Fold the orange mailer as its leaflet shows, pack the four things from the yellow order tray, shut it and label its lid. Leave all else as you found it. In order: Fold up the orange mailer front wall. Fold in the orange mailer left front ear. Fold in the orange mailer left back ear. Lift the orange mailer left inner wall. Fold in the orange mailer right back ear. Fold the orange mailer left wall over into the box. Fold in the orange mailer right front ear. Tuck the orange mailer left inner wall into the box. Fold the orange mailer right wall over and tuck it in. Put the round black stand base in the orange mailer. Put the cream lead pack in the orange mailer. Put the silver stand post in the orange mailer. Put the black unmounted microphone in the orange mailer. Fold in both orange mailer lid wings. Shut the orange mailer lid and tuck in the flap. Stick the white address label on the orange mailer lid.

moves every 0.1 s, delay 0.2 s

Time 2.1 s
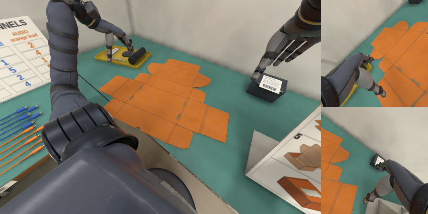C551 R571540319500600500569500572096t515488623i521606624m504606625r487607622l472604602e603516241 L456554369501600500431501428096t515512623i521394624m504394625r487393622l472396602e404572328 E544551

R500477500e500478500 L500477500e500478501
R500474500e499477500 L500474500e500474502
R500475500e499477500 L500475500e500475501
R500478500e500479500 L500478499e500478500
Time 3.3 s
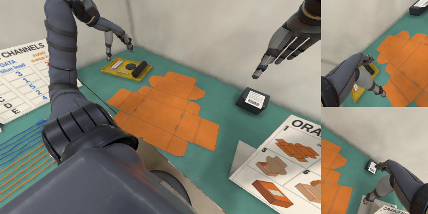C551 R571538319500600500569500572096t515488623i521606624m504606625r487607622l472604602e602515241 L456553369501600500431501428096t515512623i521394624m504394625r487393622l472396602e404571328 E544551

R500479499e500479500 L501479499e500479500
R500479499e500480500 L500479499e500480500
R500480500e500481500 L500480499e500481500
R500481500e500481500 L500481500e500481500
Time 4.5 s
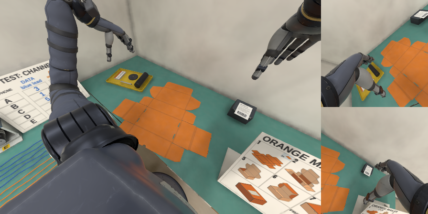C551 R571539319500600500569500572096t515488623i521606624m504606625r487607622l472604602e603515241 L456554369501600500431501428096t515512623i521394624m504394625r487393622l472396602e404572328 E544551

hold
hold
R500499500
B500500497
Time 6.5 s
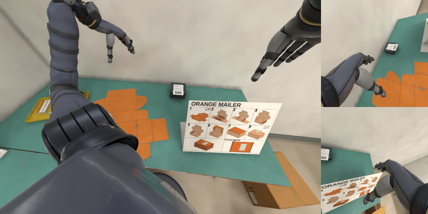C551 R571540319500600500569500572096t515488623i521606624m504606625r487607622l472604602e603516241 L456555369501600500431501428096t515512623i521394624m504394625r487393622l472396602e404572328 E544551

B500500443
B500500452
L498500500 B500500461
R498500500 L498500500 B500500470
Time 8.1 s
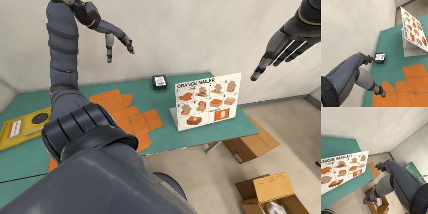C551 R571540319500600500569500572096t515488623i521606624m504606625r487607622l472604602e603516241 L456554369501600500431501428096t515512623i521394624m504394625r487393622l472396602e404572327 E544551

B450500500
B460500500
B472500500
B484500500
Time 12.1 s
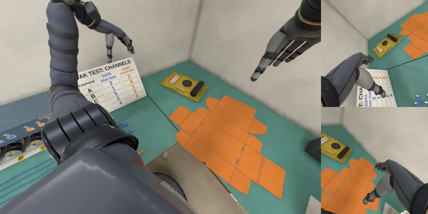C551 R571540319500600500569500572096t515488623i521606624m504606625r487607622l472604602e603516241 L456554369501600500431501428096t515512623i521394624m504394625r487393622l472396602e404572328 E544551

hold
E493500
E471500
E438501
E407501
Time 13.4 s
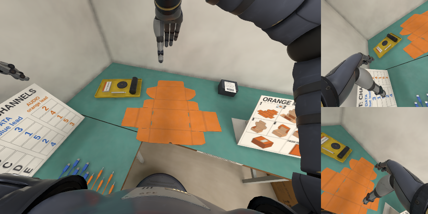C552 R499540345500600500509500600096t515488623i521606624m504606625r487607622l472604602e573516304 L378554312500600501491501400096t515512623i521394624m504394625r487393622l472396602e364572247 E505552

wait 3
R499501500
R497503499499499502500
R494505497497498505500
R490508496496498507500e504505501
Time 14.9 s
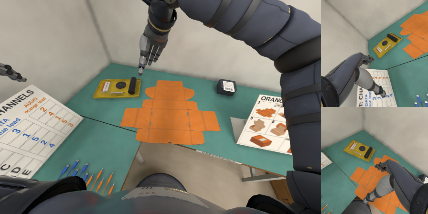C552 R479549333458586471491528595096t515488623i521606624m504606625r487607622l472604602e578527307 L378554311500600501492501400096t515512623i521394624m504394625r487393622l472396602e364572247 E505552

R474494474476500529500e511525502
R476487474474502530500e511527501
R480481476471503531500e511529500
R485475481468505531500e511531499
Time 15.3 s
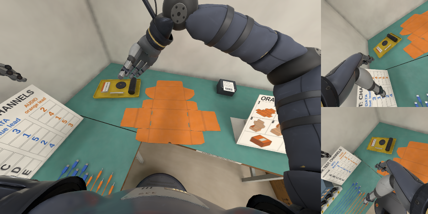C552 R466546321429546447474552581096t515488623i521606624m504606625r487607622l472604602e582537308 L378554311500600501492501400096t515512623i521394624m504394625r487393622l472396602e364572246 E505552

R491469488465506531500e511532498
R498467496462507531500e511531496
R505467505460508531500e512532494
R512469514459509531500e510533493
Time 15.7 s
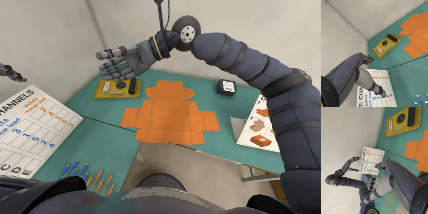C552 R461530315417480448450570552096t515488623i521606624m504606625r487607622l472604602e587550307 L378554311500600501492501400096t515512623i521394624m504394625r487393622l472396602e364572247 E505552

R518474523457510530500e509531492
R525482533456511528500e510531490
R530492540455511527500
R536504545453512527500
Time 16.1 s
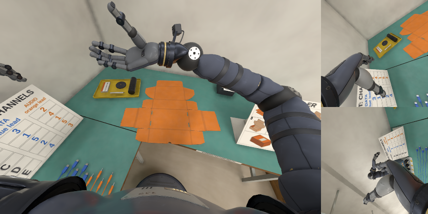C552 R469517327435424492425563517096t515488623i521606624m504606625r487607622l472604602e591564304 L378554311500600501492501400096t515512623i521394624m504394625r487393622l472396602e364572247 E505552

R540517548452513526500e509529486
R545528549452514526500e508529485
R549539547451515526500
R553548544451515527500
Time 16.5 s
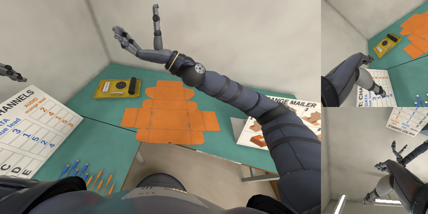C552 R488523350473425560406533498096t515488623i521606624m504606625r487607622l472604602e595576298 L378554311500600501492501400096t515512623i521394624m504394625r487393622l472396602e364572247 E505552

R556555538452516529500
R558560530453518530500e508522482
R559563520454519531500e509518482
R558564511456521532500e509518481
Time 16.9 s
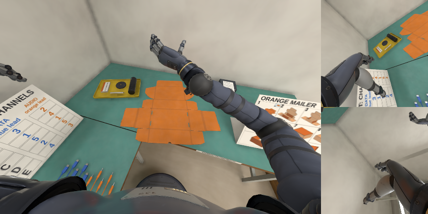C552 R514549368514484598401492513096t515488623i521606624m504606625r487607622l472604602e599586290 L378554311500600501492501400096t515512623i521394624m504394625r487393622l472396602e364572247 E505552

R556562501459523532500e507516481
R552558492463525531500e507514482
R547553485466525530500e507513482
R542547480469525527500e506511484
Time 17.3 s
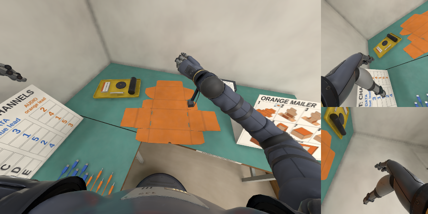C552 R539579369535554577423469556096t515488623i521606624m504606625r487607622l472604602e603593281 L378554311500600501492501400096t515512623i521394624m504394625r487393622l472396602e364572247 E505552

R537541477472525524500e506509485
R532534475475524521500e505507486
R527528475478522518500e505506487
R522523476481520515500e504505489
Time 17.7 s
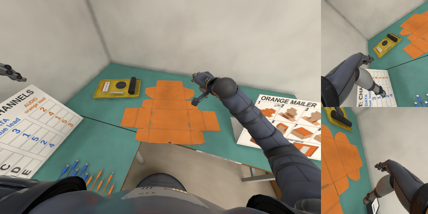C552 R555600357527591533462479590096t515488623i521606624m504606625r487607622l472604602e606598273 L378554311500600501492501400096t515512623i521394624m504394625r487393622l472396602e364572247 E505552

R518519478484517512500
R515514481486514509500
R512511484489512507500
R508507487492509505500
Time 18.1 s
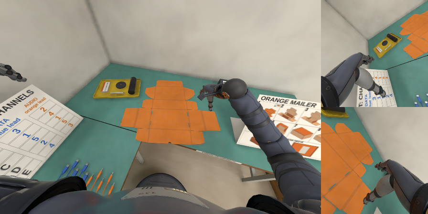C552 R563609346512599503489498599096t515488623i521606624m504606625r487607622l472604602e608600268 L378554311500600501492501400096t515512623i521394624m504394625r487393622l472396602e364572247 E505552

R505504491495506503500
R503502496497503501500
R501501499
hold
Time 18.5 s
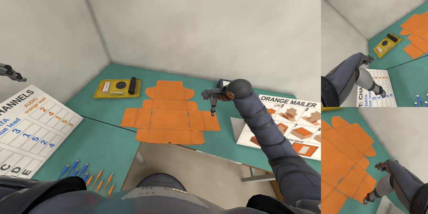C552 R565611341507600493499507600096t515488623i521606624m504606625r487607622l472604602e608601267 L378554311500600501492501400096t515512623i521394624m504394625r487393622l472396602e364572247 E505552

hold
Rt500505501i500495501m500495500r500495500l500497502 L510520505503500500500t500496501i500505501m500505500r500505500l500503502e504515488
L520541510506500500500e509529475
Rt500504501i500494501m500495500r500495500l500497502 L522549511508499500500i500506501m500505500r500505500l500503502e514536473
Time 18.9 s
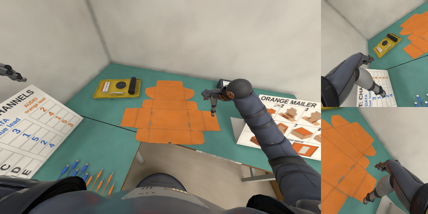C552 R566611341507600493499507600096t515489623i521604625m504605625r488606622l472604603e608601267 L380558312500600503492503400096t515511623i521396625m504395625r487394622l472396603e365575245 E505552

Rt500505500i500495500m500495500r500495500l500496502 L522548512508499499500t500494500i500505500m500505500r500505500l500504502e518538477
Rm500495500r500495500 L523548512508499499500t500496500i500502500m500501500r500505500l500504502
Rt500509501i500497500m500498500l500497501 L523548512508500499500t500490502i500503501m500502500
Rt500501500i500499500m500498500l501500500 L523548511508500499500t500499500i500501500m500503500l501500500
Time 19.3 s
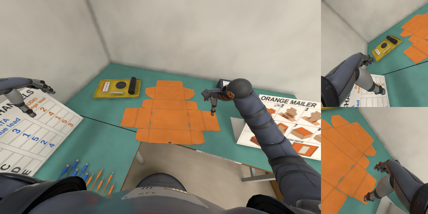C552 R566611341507600493499507600086t515496624i521596625m504598625r488598622l472599605e608601267 L389579318501599514493514401087t515504624i521403625m504401625r488402622l472401605e372591234 E505552

Ri500501500l500499500 L523547512508499500500t500493501i500504500m500503500l501500500
Ri500501500 L523547513507499500500t500487500i500507500m500504500
L525546514506500500500t500502499i500499499m500501500
Rl501498501 L528542517l500501500
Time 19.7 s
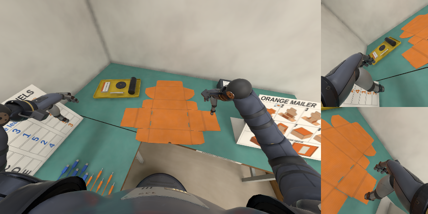C552 R565611341507600493499507600084t515498624i521596625m504596625r488597622l472597606e608601267 L400600324501597525494525403076t515496625i521407626m504404625r488403622l473402606e384605225 E505552

L532538520i500495500m500499500
L535533524498500501500i500498500
R501503502l500500501 L538527527495501502500l500501501e511515537
R504513510499500500500l500501500 L540521530492501503500e511513551
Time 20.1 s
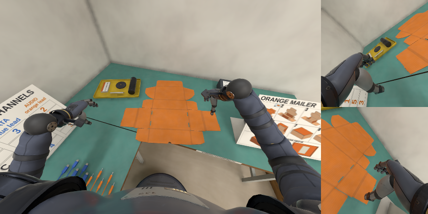C551 R565611341507600493499507600084t515497624i521597625m504596625r488597622l473595607e608601267 L414617333501597526494526404083t515502624i521403625m504404625r488403622l473403606e392613229 E505552

R508525518498500500500l499502499 L541517531490501503500l500501501e514510558
R510530522497500500500 L542515532489501502500l500499500e520507560
R510530522497501500500 L543514532488501502500e527505559
R510530521498501500500 L542514532488501503500
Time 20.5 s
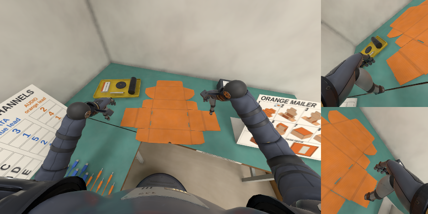C552 R568620347507599490499510599084t515497624i521597625m504596625r488597622l473595607e607602267 L432625346497599512491511401083t515502624i521404625m504404625r488403622l473404607e399618253 E505552

R509531520499500500500 L542515531489502503500
R507532517499500500500 L541519530490502502500
R505534512499500500500 L537525528491501502500
R503537506 L525536519493500501500
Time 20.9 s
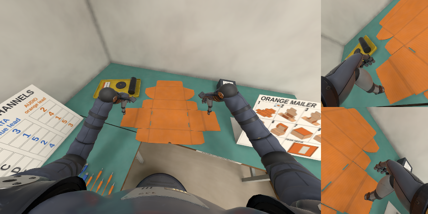C552 R572634356507599486500514599084t515497624i521597625m504596625r488597622l473594607e603604269 L450633359493600494489493401083t515502624i521404625m504404625r488403622l473404607e414618276 E505552

R501536502 L513543509497500500500
R500527500 L505536502
R499517499 L500522499
R499509499 L499510499
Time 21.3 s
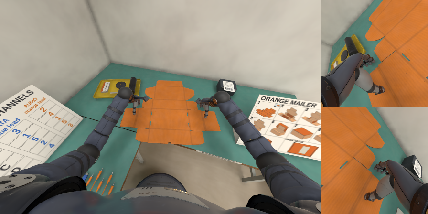C552 R573649358507599486499514599084t515497624i521597625m504596625r488597622l473594607e601607267 L458649364491599487489486402083t515502624i521404625m504404625r488403622l473404607e422618279 E505552

hold
hold
R496503496i501499500 L503504495498500501500
R492502491 L507503491498501501500
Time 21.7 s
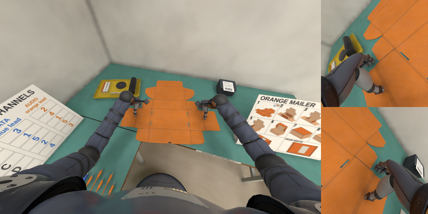C551 R573650359507599488499512599084t515497624i520597625m504596625r488597622l473594607e600608267 L458650365492599489489488401083t515502624i521404625m504404625r488403622l473404607e422619279 E505552

R490501483498503500500 L505502493498503500500
R490501476498506500500 L498502498498506500500i502502501
R490501474499507500500i501497501 L495502501499508500500
R490501473499507500500e503505486 L494503502499508499500i502503501
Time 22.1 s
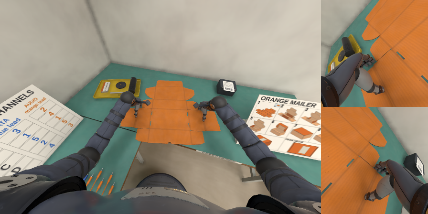C551 R569650352506599487504513599085t515497624i521599625m504597625r488597622l473594607e601610262 L459650363490599488484487402084t515502624i520402625m504404625r488403622l473404607e421619278 E505552

R490502473498507500500i501495501e503505486 L494503501499507499500
R491503473498508500500i500495501e500506486 L494503501499507500500
R490502473498508500500 L494503502498507501500
R491500475498507500500 L493501503498507500500
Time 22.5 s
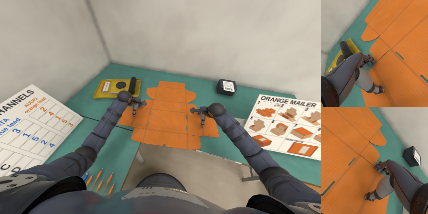C551 R565650341505599487515512598086t515497624i522598625m504598625r488597622l473594607e601613256 L458650364490599490473488404083t515502624i522404626m504404625r488403622l473404607e418618278 E505552

R499491491i500495501m500498501 L494491508499504500500i499501500
R506481507499500500500t500496500i499500501m500503500r500504500l499506497 L496481513500502499500t500498500r500502500l499500500
R502480516501493501500t500490499i499509499m500510500r500510500l500509496 L507479502501505494500t500493501i499501500m500502500
R493487518502486502500i500511498l500509496 L517483485503508488500t500488501i499504500m500503500r500504500l500502501
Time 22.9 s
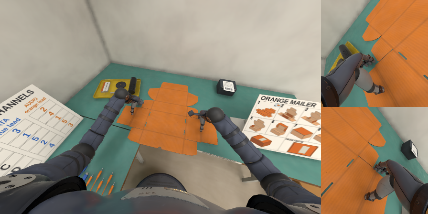C552 R565646337504599486521513597084t515496624i521595626m504596626r488598622l473595607e602613254 L456645367489599490466487407083t515502624i522405626m504404625r488403622l473405607e417615282 E505552

R489490518503482502500i500507498 L520485476504510486500t500497500i499500500m500501500
R488490517504482502500l499504498 L520486475504510485500t500492500i500504500m500502500r500504500l500502501
R488491518504482503500 L521487476504510485500t500503500i500502500m500503500r500503500
R488493519503482503500 L522487477504511485500t500496500i500502500m500502500r500504500l500503501
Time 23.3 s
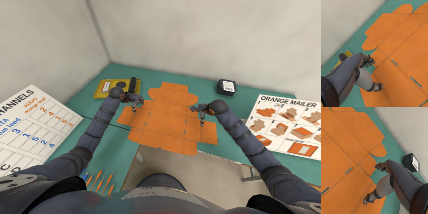C551 R561641345504600491496509600096t515488623i521604625m504606625r488607622l472603603e603610260 L465638359508600496452500412072t515494625i521407626m504406625r488408622l473407608e414618275 E505552

R490493518503482503500 L522487477504511485500t500487499i500506500m500505500r500503500
R491493517503482503500 L521489475504510485500t500499500i500503500m500505500r500504500l500503501
R493495515501483502500 L523495468506511487500t500503500i500503500m500505500
R495498513499483502500 L525501462508513489500t500501500i500501500m500501500r500503500l500503500
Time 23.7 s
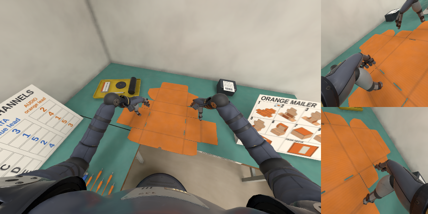C552 R556638353502600496469504595096t515487623i521603625m504606625r488607622l472604602e603607265 L475633349529596500441518421058t515485625i521413626m504411625r488412622l472410609e412621265 E505552

R497500512498482502500 L526504458508514491500t500502500i500503500m500503500l500500499
R499502511496482502500 L526505457509513491500t500499500m500504500r500503500l500502500
R501503509495483501500 L526506457509513491500t500499500i500499500m500501500e500504463
R503505508494483500500 L526506457509514491500t500492499i500502500m500501500r500503500l500504500e501503466
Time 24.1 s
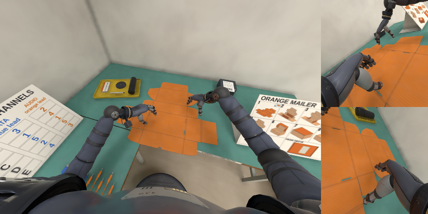C552 R554638358501600493444507583096t515487623i521603625m504606625r488607622l472604602e602603273 L487633331543590505431537438060t515489625i521415626m504415625r488415622l472412609e411624250 E505552

R504506508494483500500 L527505456509514490500t500500499i500500499
R503505507494484500500 L527505457509514490500t500492499i500506499m500504499r500503500l500503500
R502502504497490500500 L526506458509513491500t500501500i500502500m500503500
R500501501499497500500 L526506457509513491500t500496500i500502500m500501500r500503500l500502500
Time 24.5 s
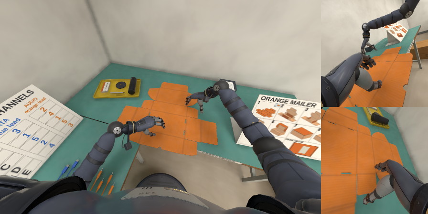C552 R556640361504599484425513565096t515487623i521603625m504606625r488607622l472604602e598598281 L499635312557582507426554460054t515485624i521417625m504416625r488418622l472417609e411625236 E505552

R501500499 L526505456509514491500t500490499i500506500m500503500l500502500e505500479
L524504460509513491500t500499500i500501500m500501500
L515503477506508494500t500494500i500505500m500503500
L505501493t500507501i500500501
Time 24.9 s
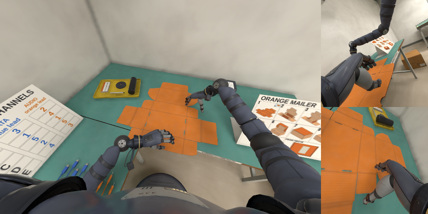C551 R556640362504598483423514562096t515487623i521603625m504606625r488607622l472604602e597598282 L510637294568573505429568483042t515478624i521422625m504420625r488421622l472419609e412624227 E505552

hold
Li500499500
hold
hold
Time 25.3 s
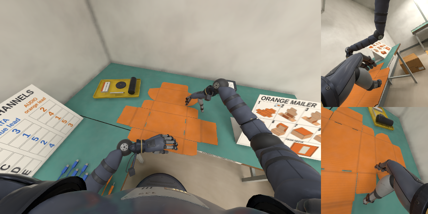C552 R556640362504598483423514563096t515487623i521603625m504606625r488607622l472604602e598598282 L512637291570571505430570485048t515484625i521422626m504421625r488421622l472419609e413624226 E505552

hold
hold
hold
R500500500
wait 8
R501514502500498500500 L503514498500499500500m500501500r500501500
R501526503500496500500 L505527497500498500500t500499500m500499500l500501500
R501526502 L506531497500498500500i500501500m500501500
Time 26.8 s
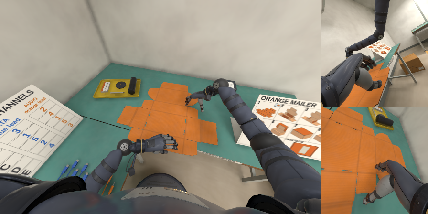C552 R556640362504599483423514562096t515487623i521603625m504606625r488607622l472604602e597598282 L512638292570571505430570485048t515484625i521422625m504421625r488421622l472419609e414625226 E505552

R500517501 L506528501500497500500
R500509500 L508518518
Rm499502500 L510505533500499501500
L507482529500495501500
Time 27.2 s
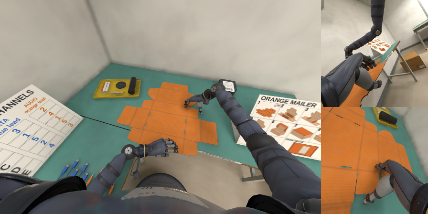C551 R556649363504599484421513560096t515487623i521603625m504604625r488607622l472604602e595600283 L515651292570571508430570482047t515484625i521423625m504422625r488422622l472420609e419626226 E505552

Rm500501501 L503463515500490501500e502500496
L502454509500488502500t495497499e506500489
Rm502500502 L503453511500487501500t494496499e514502491
L503455516500487501500t495496499e516504498
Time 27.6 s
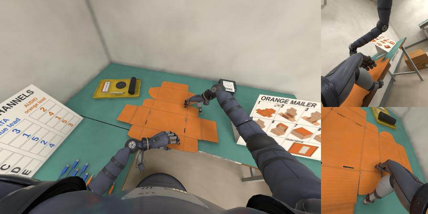C551 R556649364503599486421511560096t515487623i521603625m502607624r488607622l472604602e595600282 L517641301567573514431569476049t519487625i521423625m504422625r488422622l472420609e422628228 E505552

R500507498m503498502 L504457520500487501500t495496500e513505510
Rm503498501 L505458523500488501500t495495500e512505521
L505459526499489502500e515505531
Rm503497501 L507462530498491503500e515504545
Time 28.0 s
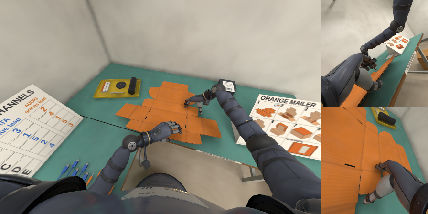C551 R556649364503599486421511561096t515487623i521603625m503608625r488607622l472604602e595600282 L518622308562574526436567463048t515485624i521423625m504422625r488422622l472420609e428629231 E505552

Rm503497502 L508464533497493505500t498497500e511501560
L509468535496495506500t499498500e506494572
Rm503496502 L509471538496495506500t500498500e502485576
L509475541496495506500e499476575
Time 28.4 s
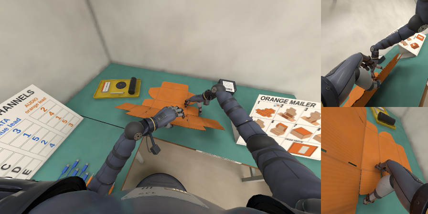C551 R556649364503599486422511561096t515487623i521603625m503608625r488607622l472604602e595600282 L521606321554578530437562452045t513483624i521423625m504422625r488422622l472420609e433629256 E505552

Rm503496501 L509479538496496506500t500501500i500498500m500498500r500498500l500498500e497471567
L505489521498498503500t500501500e495482536
L500501499501500499500t500502500e492499501
Rm503496502 L493514476504503496500
